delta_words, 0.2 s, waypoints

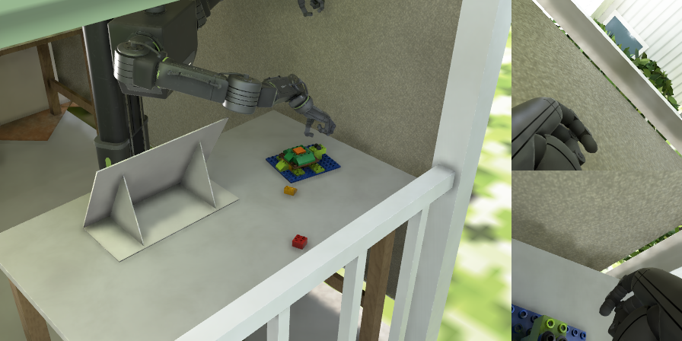R 206 985 1714, 5 99 -14, 99 -4 10, 25, tips 13 14 91, 13 66 92, 5 36 62, -8 35 54, -18 33 49. L 198 663 1959, 43 87 -26, -74 50 45, 11, tips 14 -22 90, 14 -56 91, 5 -37 62, -8 -34 55, -18 -33 50. Base. Camera 1077, 0 55 84, 100 0 0

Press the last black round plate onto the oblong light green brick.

R left 10 up 50 tipaway 3 ccw 8 tipleft 2 open 22t499484512i499518513m500501500r500500501l500500500 L right 0 close 1t500500500i500500500m500500499r500500500l500500500 B500500500
